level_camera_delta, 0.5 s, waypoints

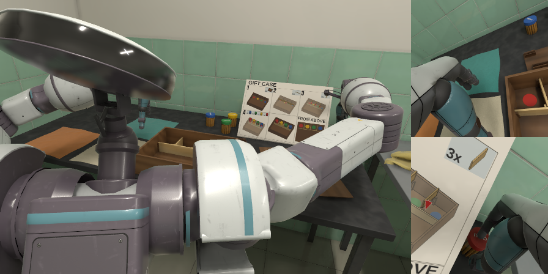R 674 465 1151, 2 100 6, 54 -6 84, 21, tips 21 28 154, 22 85 155, 9 55 93. L -246 386 974, 0 100 0, 9 0 -100, 119, tips 22 14 152, 30 -130 154, 6 -130 154. Base. Camera 1334, 1 43 90, 100 -3 0

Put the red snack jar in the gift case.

R502490500496500501508t501496500i499512500m500499499 L502502503500500500500
